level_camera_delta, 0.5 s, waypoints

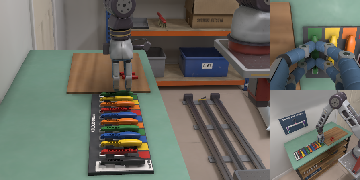R -30 463 1158, 4 100 0, 10 0 -99, 0, tips 19 -6 147, 18 7 148, -18 7 147, -18 -7 147. Base. Camera 511, 1 38 92, 100 -2 0

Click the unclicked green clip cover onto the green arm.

R502529501t500508496i500488495m500490495r500509495 B500500500
